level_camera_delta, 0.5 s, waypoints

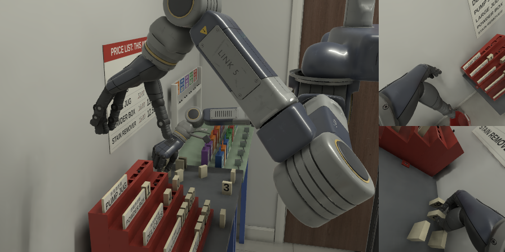R -99 565 1250, -26 96 6, -67 -14 -73, 3, tips 15 33 124, 16 58 125, 7 44 73, -10 40 65, -21 39 58. L -93 199 628, 0 100 0, 92 0 -39, 96, tips 15 12 123, 21 -106 124, 4 -106 125, -13 -107 122, -28 -104 102. Base. Camera 610, 0 30 96, 100 0 0

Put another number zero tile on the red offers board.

R512432482500509499497t501509497i501492498m500500494r500500494l501500496 L500500500500500500500 B500500500
